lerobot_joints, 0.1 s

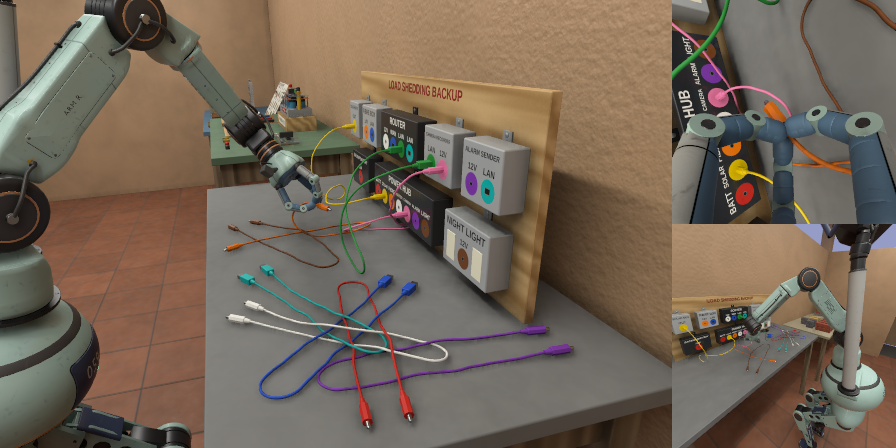R joints -39 29 100 -69 59 -37, 511 194 92, 55 -49 -68, -30 64 -71, 2, tips 0 -6 130, 9 4 133, -9 4 132. Torso joints 171. Base. Camera 315 -790 424, 22 91 -35, 97 -25 -4
{"j1.pos": -38.8, "j2.pos": 28.9, "j3.pos": 99.8, "j4.pos": -68.9, "j5.pos": 59.1, "j6.pos": -36.9, "grip.pos": 1, "thumb_x.pos": 0.0, "thumb_y.pos": -5.9, "thumb_z.pos": 129.8, "index_x.pos": 9.4, "index_y.pos": 4.1, "index_z.pos": 132.7, "middle_x.pos": -9.5, "middle_y.pos": 4.5, "middle_z.pos": 132.3, "t1.pos": 171.1, "forward.pos": 0.0, "left.pos": 0.0, "turn_left.pos": 0.0}

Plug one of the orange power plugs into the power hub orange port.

{"j1.pos": -36.8, "j2.pos": 27.9, "j3.pos": 102.7, "j4.pos": -79.3, "j5.pos": 51.7, "j6.pos": -40.3, "grip.pos": 0, "thumb_x.pos": 0.0, "thumb_y.pos": -2.3, "thumb_z.pos": 127.9, "index_x.pos": -0.7, "index_y.pos": -0.7, "index_z.pos": 125.3, "middle_x.pos": 0.3, "middle_y.pos": -0.4, "middle_z.pos": 124.8, "t1.pos": 171.1, "forward.pos": 0.0, "left.pos": 0.1, "turn_left.pos": 0.0}
